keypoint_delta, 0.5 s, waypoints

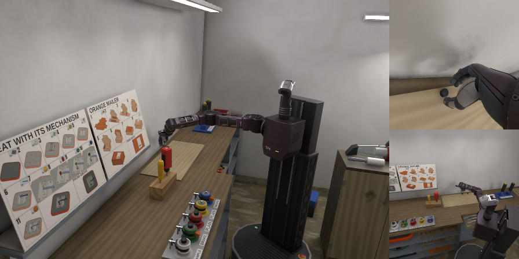R -180 753 1881, 0 100 0, -50 1 86, 33, tips 12 17 105, 20 62 105, 5 62 105, -8 33 55, -18 32 50. Base. Camera 817, 1 32 95, 100 -4 0

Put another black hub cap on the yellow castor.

R499501498498500505502500497t500501500i500500500m501499500r500500500l500500499 B492493500
